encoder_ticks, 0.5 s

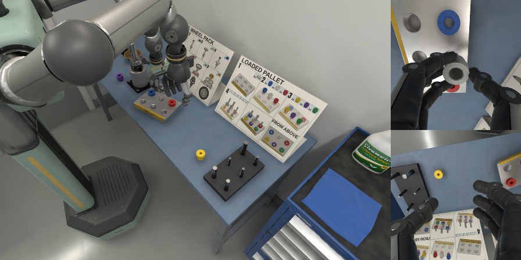R joints 142 49 -131 114 -80 30 47, 473 -309 1129, 0 0 -100, -15 99 0, 50, tips 0 -35 145, 23 33 146, 0 33 147, -23 33 146. L joints 98 11 -112 94 -70 6 16, 503 18 907, 0 1 -100, 91 41 0, 32, tips 0 26 144, 23 -8 147, 0 -24 146, -23 -9 147. Torso joints 763. Base. Camera 261 -848 1667, 28 55 -78, 89 -45 0
3666,2602,563,3340,1142,2386,2581,50,0,-35,145,23,33,146,0,33,147,-23,33,146,3161,2171,779,3113,1254,2121,2236,32,0,26,144,23,-8,147,0,-24,146,-23,-9,147,763,0,0,2048

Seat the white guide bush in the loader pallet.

3667,2602,563,3341,1142,2386,2582,49,0,-34,145,23,33,146,0,33,146,-23,33,146,3123,2150,771,3096,1273,2089,2258,18,0,13,140,23,-1,144,0,-17,144,-23,-1,144,763,0,0,2048
